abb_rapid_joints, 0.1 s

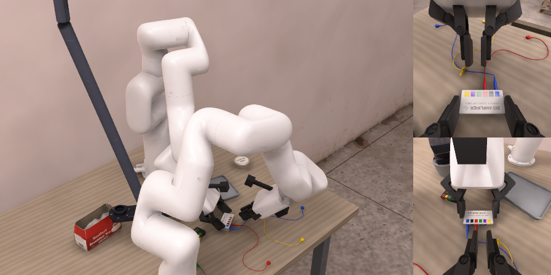R joints 47 27 -17 120 48 76 -154, 316 -8 60, -68 33 -66, 44 90 0, 14. L joints 37 4 35 160 -118 37 158, 236 21 26, 64 -31 -71, -44 -90 0, 69. Camera -12 -1328 1215, 12 83 -54, 99 -15 -1
T_ROB_R: MoveAbsJ [47.5,26.5,-17.4,119.6,48.0,76.4,-154.0], vmax, fine, tool0;
T_ROB_R: g_MoveTo 14.0;
T_ROB_L: MoveAbsJ [36.7,4.3,34.6,160.2,-118.5,37.3,157.9], vmax, fine, tool0;
T_ROB_L: g_MoveTo 68.9;

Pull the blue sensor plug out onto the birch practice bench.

T_ROB_R: MoveAbsJ [47.9,23.3,-17.2,127.0,48.4,72.9,-156.7], vmax, fine, tool0;
T_ROB_L: MoveAbsJ [36.7,4.3,34.6,160.2,-118.4,37.2,157.8], vmax, fine, tool0;
T_ROB_L: g_MoveTo 60.0;
